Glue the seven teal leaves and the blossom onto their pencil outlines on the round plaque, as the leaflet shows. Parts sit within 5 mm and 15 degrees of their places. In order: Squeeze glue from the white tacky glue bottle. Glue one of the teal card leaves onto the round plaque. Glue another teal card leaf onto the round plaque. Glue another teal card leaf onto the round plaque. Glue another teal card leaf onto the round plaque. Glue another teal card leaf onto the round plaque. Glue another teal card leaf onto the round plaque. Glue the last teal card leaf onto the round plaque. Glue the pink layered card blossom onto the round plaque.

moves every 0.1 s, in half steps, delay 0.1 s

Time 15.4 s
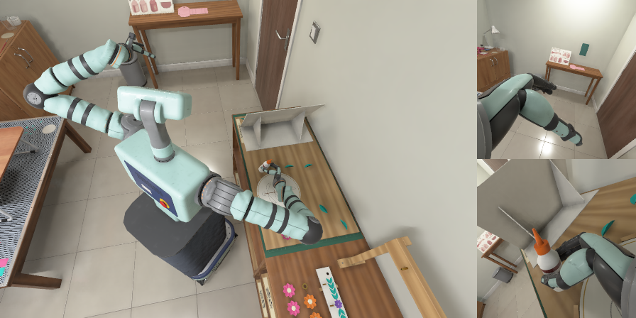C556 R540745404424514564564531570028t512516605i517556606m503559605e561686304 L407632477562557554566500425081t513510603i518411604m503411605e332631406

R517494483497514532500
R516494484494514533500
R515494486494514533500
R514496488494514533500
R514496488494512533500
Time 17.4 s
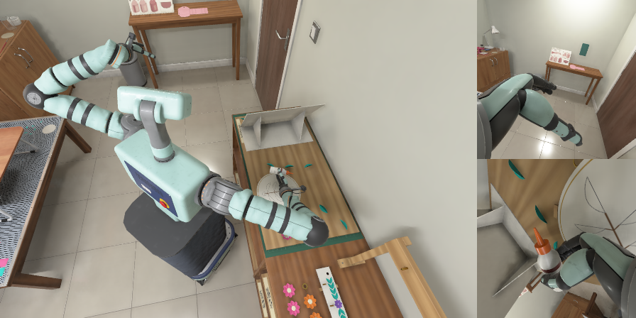C556 R555743395472472592508595531028t512516604i518556605m503558605e561677301 L407632477562557554566500425081t513510603i518411604m503411605e332631406

R502496497495506514500
R505498493492510529500t502512498
R505498493491510533500
R506496495491508533500
R506496495491508533500
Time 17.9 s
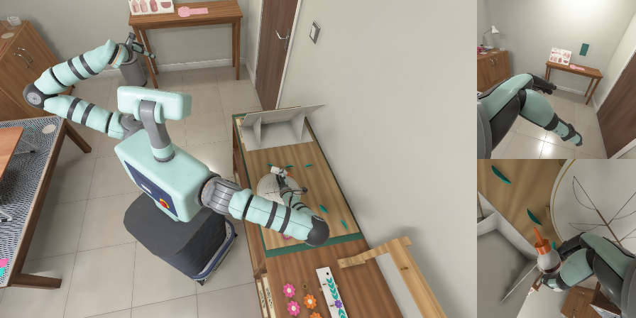C556 R557744394484473595491596526028t513516604i518556605m503558605e561675301 L407632477562557554566500425081t513510603i518411604m503411605e332631406

R503498495493510534500
R503498495493510534500
R503498495491508533500
R503496495491508533500
R505496496493508534500
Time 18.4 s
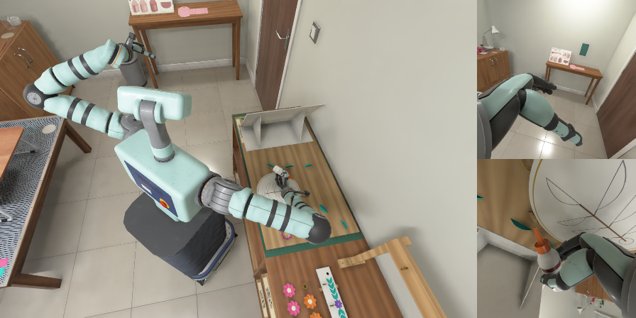C556 R559744393499478597465591521028t513516604i518556605m503558605e562673302 L407632477562557554566500425081t513510603i518411604m503411605e332631406

R505498496493508534500
R503498495494510533500
R503498495494510533500
R502498497494508535500
R502498497494508535500
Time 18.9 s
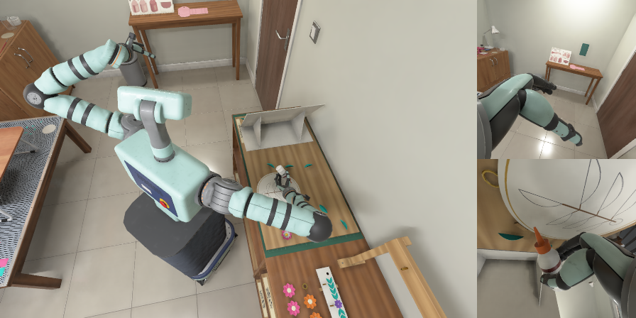C556 R561745392515487598436575519028t513516604i518556605m503558605e562671303 L407632477562557554566500425081t513510603i518411604m503411605e332631406

R505498496494510533500
R505496496496510534500
R506496495496508534500
R508496496496510534500
R511496495496510534500
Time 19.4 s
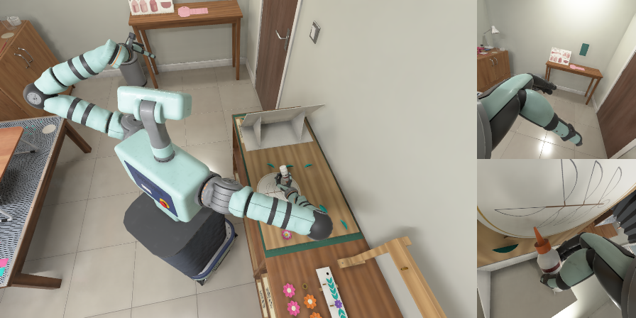C556 R563745391526500597417551522028t513516604i518556605m503558605e562671304 L407632477562557554566500425081t513510603i518411604m503411605e332631406

R512496494496510534500
R516496494496510534500
R521494495497510535500
R528492495497512532500
R537490497496510529500
